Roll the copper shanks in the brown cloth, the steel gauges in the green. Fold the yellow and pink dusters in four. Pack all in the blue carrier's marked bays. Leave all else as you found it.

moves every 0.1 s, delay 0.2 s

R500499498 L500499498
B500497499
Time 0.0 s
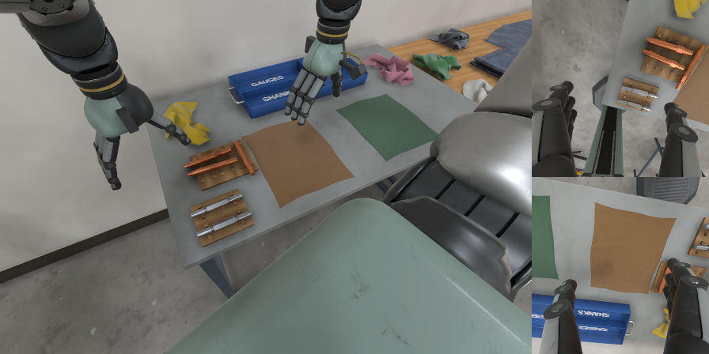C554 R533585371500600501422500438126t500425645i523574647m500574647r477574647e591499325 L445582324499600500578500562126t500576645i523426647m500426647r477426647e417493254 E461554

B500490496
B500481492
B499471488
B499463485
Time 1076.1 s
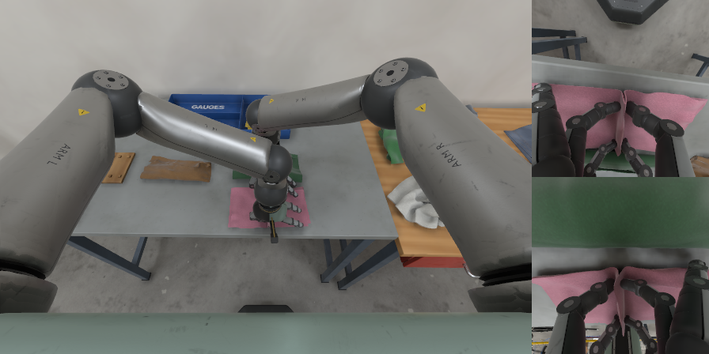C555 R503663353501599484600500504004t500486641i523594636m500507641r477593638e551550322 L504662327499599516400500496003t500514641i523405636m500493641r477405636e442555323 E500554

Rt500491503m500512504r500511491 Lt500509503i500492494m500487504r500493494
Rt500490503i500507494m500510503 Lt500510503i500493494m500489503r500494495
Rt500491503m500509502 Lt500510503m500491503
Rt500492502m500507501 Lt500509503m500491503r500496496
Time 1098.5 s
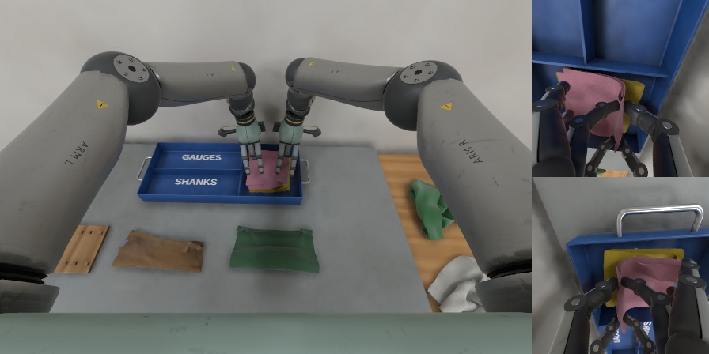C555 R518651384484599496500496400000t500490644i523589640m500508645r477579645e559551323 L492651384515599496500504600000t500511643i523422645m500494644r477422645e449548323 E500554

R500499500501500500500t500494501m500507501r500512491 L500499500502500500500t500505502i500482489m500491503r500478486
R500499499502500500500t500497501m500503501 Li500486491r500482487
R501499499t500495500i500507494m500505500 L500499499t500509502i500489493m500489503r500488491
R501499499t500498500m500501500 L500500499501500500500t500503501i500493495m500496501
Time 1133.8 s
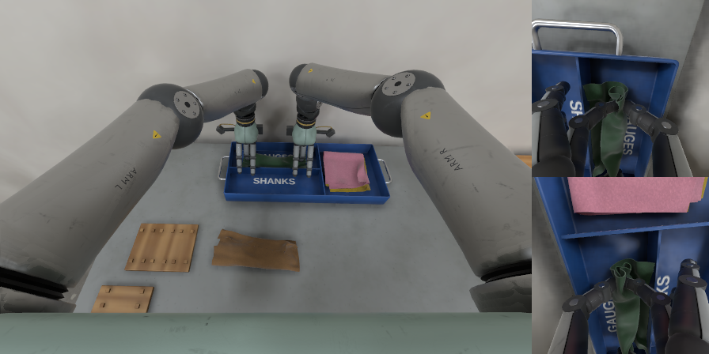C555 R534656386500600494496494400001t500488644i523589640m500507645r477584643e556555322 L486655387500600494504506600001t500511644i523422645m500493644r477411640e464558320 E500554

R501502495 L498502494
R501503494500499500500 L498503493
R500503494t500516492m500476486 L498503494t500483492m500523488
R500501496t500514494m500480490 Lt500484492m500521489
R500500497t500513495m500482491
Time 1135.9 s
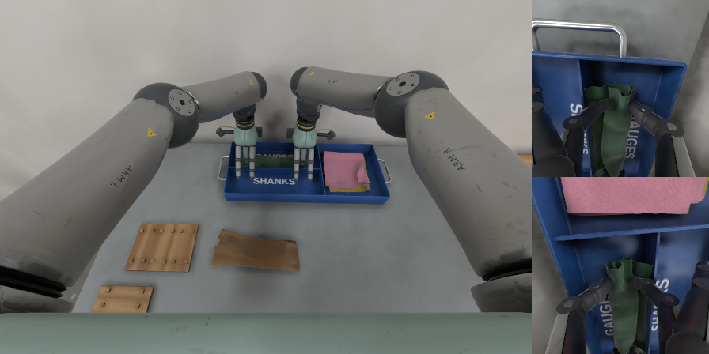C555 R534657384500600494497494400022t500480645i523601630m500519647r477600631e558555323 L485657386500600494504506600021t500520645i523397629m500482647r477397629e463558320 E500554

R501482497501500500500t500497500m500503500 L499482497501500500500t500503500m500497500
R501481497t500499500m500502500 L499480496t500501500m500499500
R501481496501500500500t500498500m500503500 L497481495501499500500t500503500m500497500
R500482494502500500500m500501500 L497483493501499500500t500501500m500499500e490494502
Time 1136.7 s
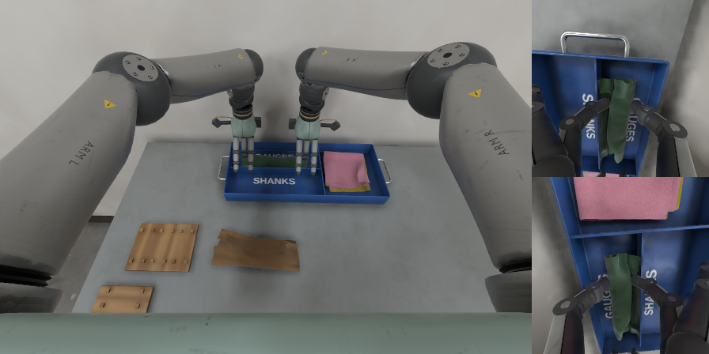C555 R534644382500600497497497400031t500475645i523602629m500524647r477600631e567544322 L485644384500600497503503600030t500525645i523397629m500477647r477397629e453547322 E500554

R500489488t500497500m500503500 L498488489501500499500t500504500m500496500
R500492492t500497500 L499493492
L499496495
hold
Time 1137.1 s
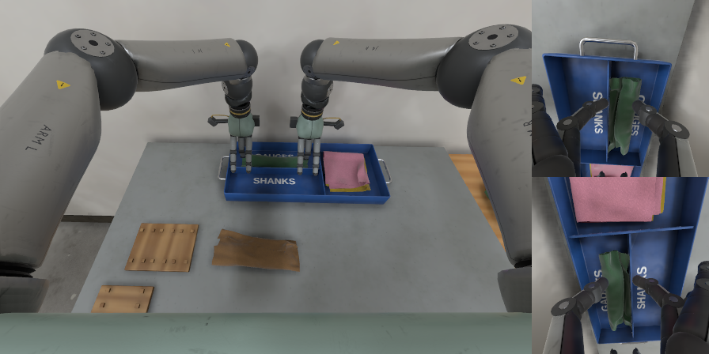C555 R534639378500600500497500400035t500473645i523602629m500526647r477600631e574539321 L484638380500600499503501600035t500527645i523397629m500474647r477397629e443541323 E500554

hold
hold
hold
hold
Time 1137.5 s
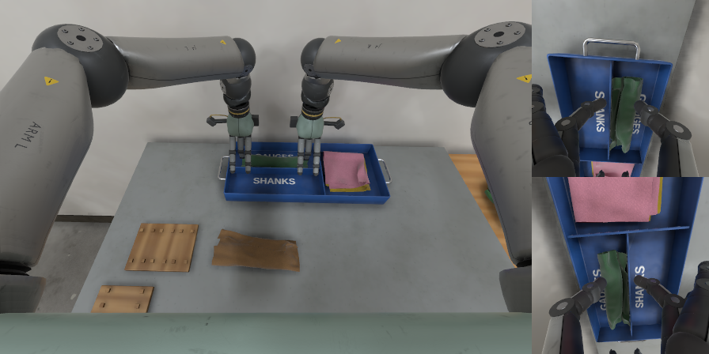C555 R534638377500600499497499400039t500470645i523602629m500528647r477600631e575539321 L484637379500600499503501600040t500530645i523397629m500472647r477397629e441540322 E500554

L500500499
L501500500
hold
R500499499
hold
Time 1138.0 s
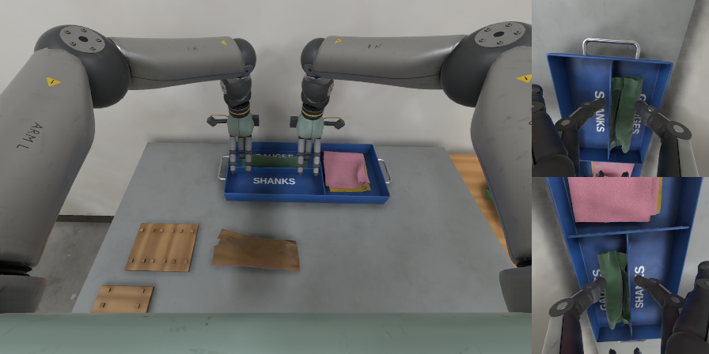C555 R534638377500600499497499400039t500470645i523602629m500528647r477600631e575539321 L484637379501600499503501600040t500530645i523397629m500472647r477397629e442540322 E500554

L499499498
R499498495 L498499494
R499498488 L497498487
R499496477500501500500m500501500e515494496 L495497475500501501500
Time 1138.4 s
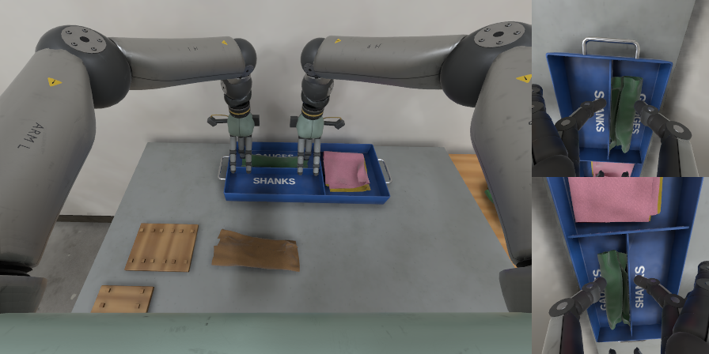C555 R534638377500600499497499400039t500470645i523602629m500528647r477600631e574539321 L484638379500600499503501600040t500530645i523397629m500472647r477397629e442540322 E500554

R498495466e519493495 L492496463
R498494457500501500500e524493493 L489495455
R497494452500501500500 L487494450
R497495452500501500500t500499500m500501500 L487496449499501500500t500501500
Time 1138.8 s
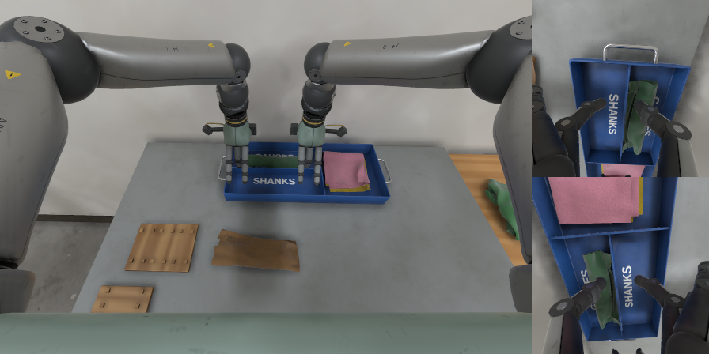C555 R533637366500600499496499400040t500470645i523602629m500528647r477600631e581536319 L481637367499600500504500600040t500530645i523397629m500472647r477397629e432538321 E500554

R498497456 L488498453
R498501460 L488500457e476497492
R497504462 L486503460e479498492
R497506463 L485506462
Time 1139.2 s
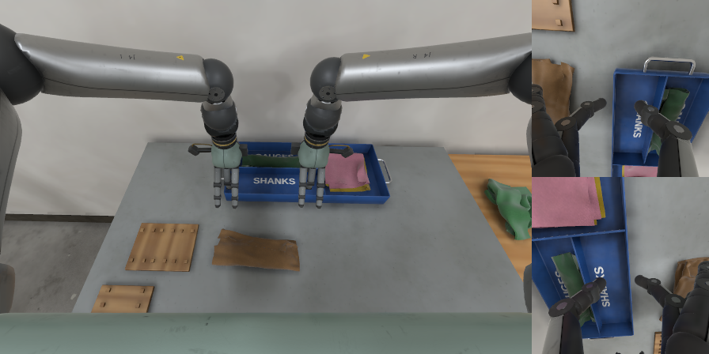C555 R532635347500600500495500400041t500470645i523602629m500529647r477600631e592535316 L476636347500600500505500600041t500530645i523397629m500472647r477397629e417536318 E500554

R497509463 L484509462
R497511463 L484511463
R497513463e500508501 L484513463
R497514462e498508502 L486513463
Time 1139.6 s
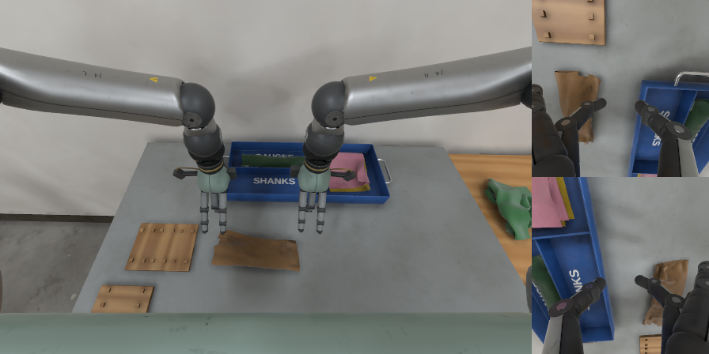C555 R531639331500600500495500400042t500470645i523602629m500529647r477600631e595537315 L469639330500600500505500600041t500530645i523397629m500472647r477397629e407536314 E500554

R497514462 L488514464
R496516459 L490516462
R495519456 L491519460e492515497
R496519459 L492519463e494515498
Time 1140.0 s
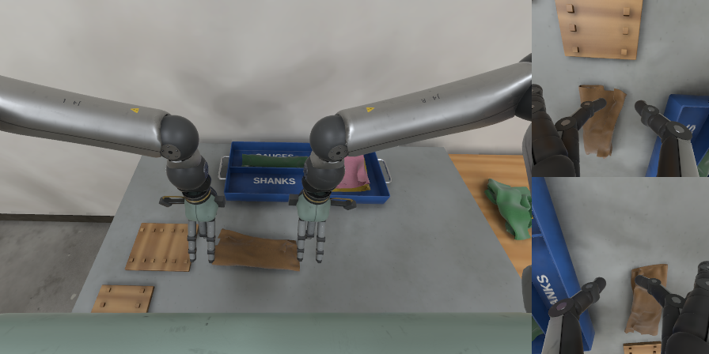C555 R530645315500600500494500400042t500470645i523602629m500529647r477600631e595541316 L463645315500600500505500600041t500530645i523397629m500472647r477397629e399540311 E500554

R497515468 L494515472e497513499
R498509480 L497509482e499507500
R499504491 L499504491
hold
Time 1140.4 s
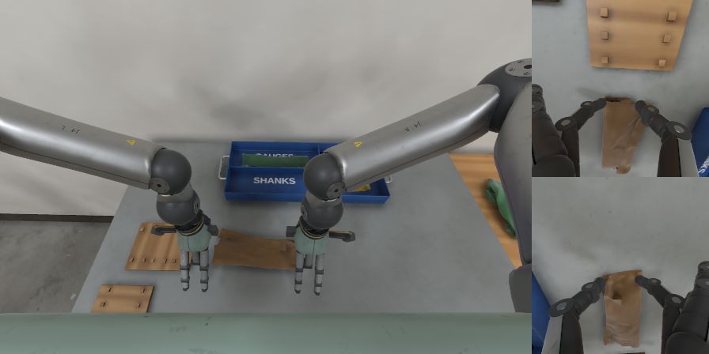C555 R528652299500600499495499400042t500470645i523602629m500529647r477600631e590548318 L460652301500600499505501600041t500530645i523397629m500472647r477397629e397546310 E500554

R501500499
hold
hold
hold
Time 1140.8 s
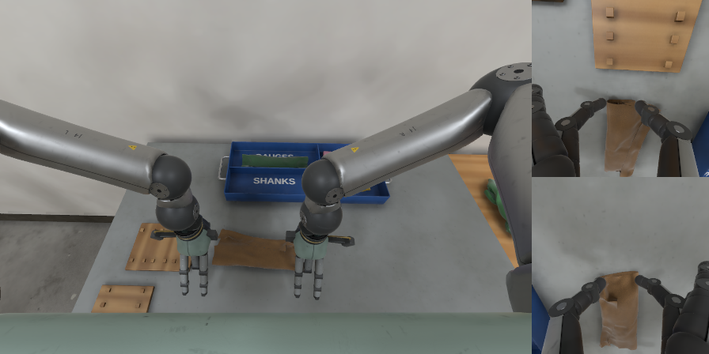C555 R527654298500600499494499400042t500470645i523602629m500529647r477600631e589550319 L460654300500600499505501600041t500530645i523397629m500472647r477397629e397548310 E500554

L501499500
R501500500
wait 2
R500499499
Rt500501500m500499500
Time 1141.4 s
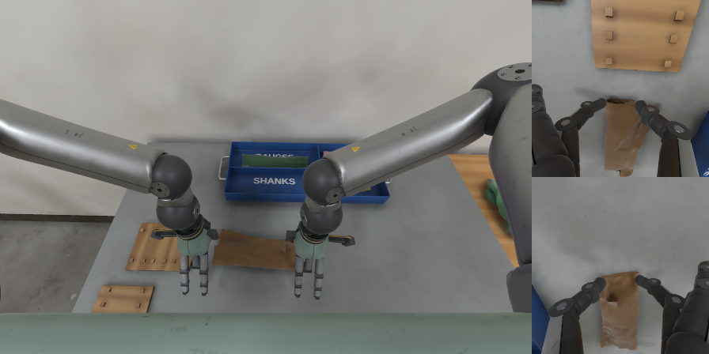C555 R528654298500600499495499400042t500470645i523602629m500529647r477600631e589550318 L460654300500600499506501600041t500530645i523397629m500472647r477397629e397547311 E500554

R500499499500502500500
R500499499500503501500m500498500r500502498
R499498499500506501500t500501500m500499500r500503497
R499497500500509501500t500502500m500498500r500502498
R498496500499511502500m500499500r500504497
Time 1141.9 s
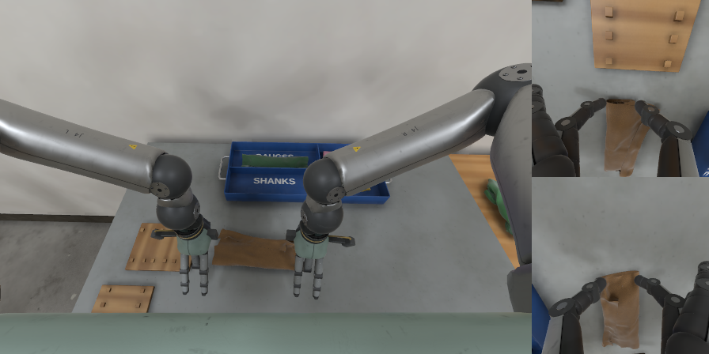C555 R528654298499600499491499400040t500470645i523602629m500528647r477600631e590550318 L460654300500600499506501600041t500530645i523397629m500472647r477397629e397547311 E500554

R498496500499513502500t500502500m500498500r500503497
R498496500499515502500m500499500
R497496500499517503500t500502500m500498500r500501499
R497496500499518503500t500501500m500499500
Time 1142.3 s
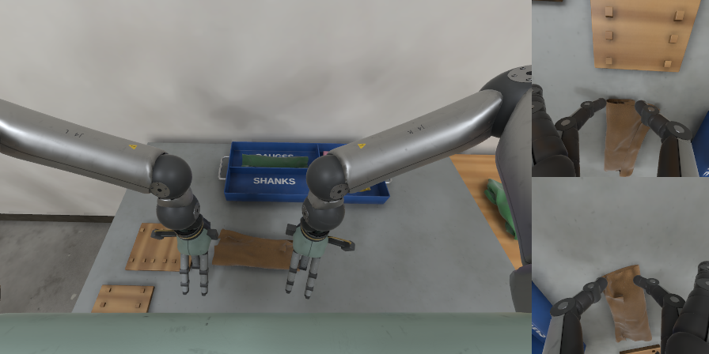C555 R527652299497600498473497404037t500472645i523602629m500526647r477602630e592550317 L460654300500600499506501600041t500530645i523397629m500472647r477397629e397548311 E500554

R497496500499518503500t500502500m500498500e507500496
R497496500499518503500t500501500m500499500e508499497
R497496500499518503500t500502500m500498500e508499497
R497497500499518503500m500499500
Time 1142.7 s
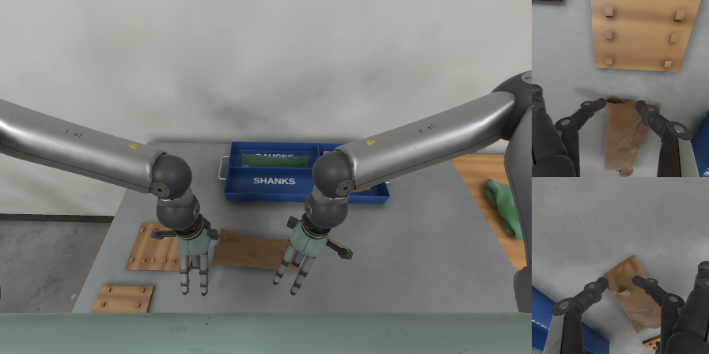C555 R525650299491600498448494415033t500473645i523602629m500525647r477603629e596550316 L460653300500600499506501600041t500530645i523397629m500472647r477397629e397547311 E500554

R497498500499517503500m500499500
R497499500499516502500t500501500m500499500
R497499501498515502500t500501500
R497499501498515503500t500504499i500499501m500495499r500499501
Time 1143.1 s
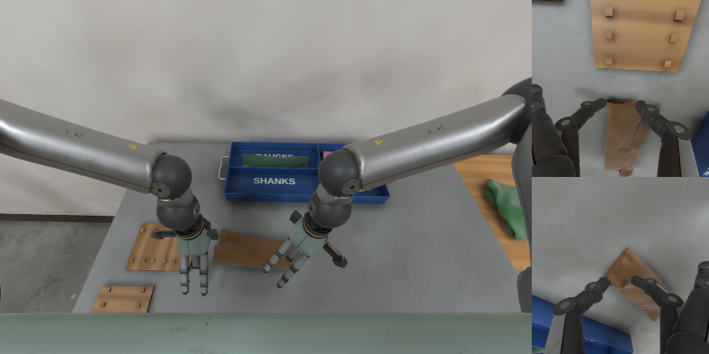C555 R524650300487599499428490432031t500475645i523602629m500523647r477603629e599551315 L460654300500600499505501600041t500530645i523397629m500472647r477397629e397548311 E500554

R496500501497516503500t500501500i500501500m500499500r500499500
R496501500496517503500t500503499i500499501m500495499r500499501
R496501501496517503500t500499500i500500499m500501500r500501499
R495501501496518503500t500501500
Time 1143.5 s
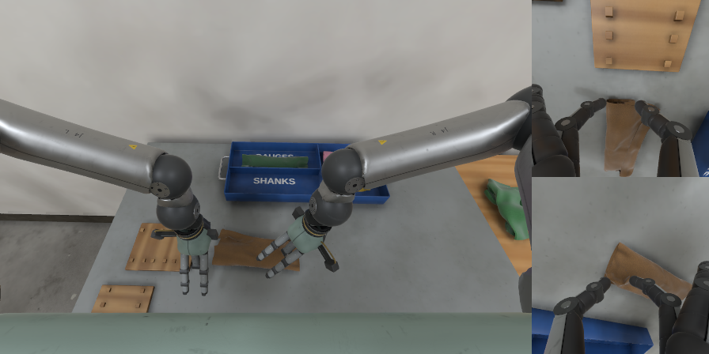C555 R522650301483598499414484452026t500477645i523603629m500521646r477602630e601553313 L460654300500600499506501600041t500530645i523397629m500472647r477397629e397548311 E500554

R495502501496518504500i500502498m500501501
R495502501496517504500t500502499i500503498m500496499r500499501
R496502501496517503500t500500501m500499500r500500501e505503497
R496502500497517503500t500502500m500497499
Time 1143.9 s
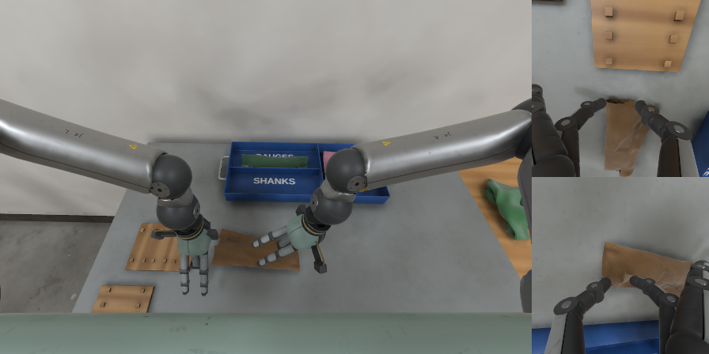C555 R520651301477597498405477478026t500478645i523599632m500521646r477603629e604556311 L460654300500600499506501600041t500530645i523397629m500472647r477397629e397548311 E500554

R495502500497516503500t500505499i500499501m500493498r500496503
R495501500497514503500t500500501i500501499m500501500r500499500
R497501501497513502500t500503499i500499501m500497499r500501499
R498501500497511502500t500499501i500501499m500503502r500502498
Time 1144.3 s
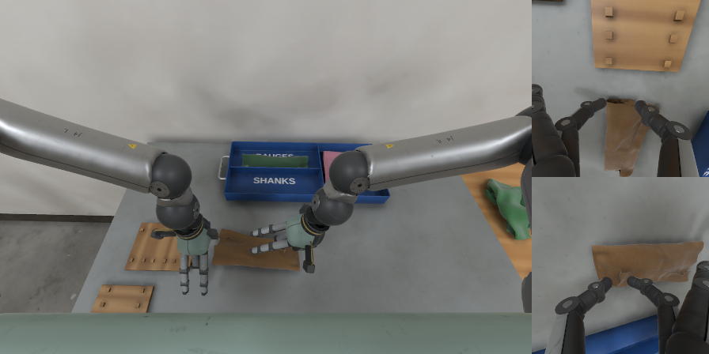C555 R517651302472596499404472503018t500480644i523602630m500516645r477599632e606558310 L460653300500600499505501600041t500530645i523397629m500472647r477397629e397547311 E500554

R497501500498509502500t500501500r500505496
R498500500499506501500t500502500i500501499m500499500r500504496
R499500499500504501500t500501500i500502498m500500501r500504496
Rm500501500r500504496
